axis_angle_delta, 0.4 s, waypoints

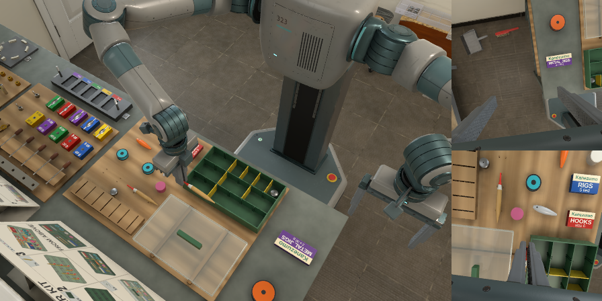R 583 -97 85, 0 -1 -100, -100 2 0, 5. L 494 422 259, 0 0 -100, 0 -100 0, 128. Base. Camera 975 352 1053, -46 -34 -82, -57 82 -1

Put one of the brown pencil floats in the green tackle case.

right position: -2.9 9.5 -1.4; rotation: 0.65 -0.17 -0.74 0.7; gripper: 0.6
left position: 0.0 0.0 0.0; rotation: 0.35 -0.94 0.01 0.1
base: 0.0 0.0 0.0
